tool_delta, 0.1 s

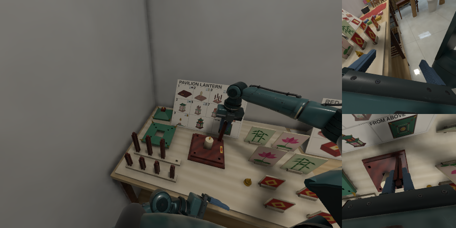R 270 446 460, 0 100 0, 96 0 -28, 18. L 154 531 93, 90 39 -21, -41 55 -73, 110. Base. Camera 589, 0 62 79, 100 0 0

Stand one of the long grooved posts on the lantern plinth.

R500500501500500500483 L500500500
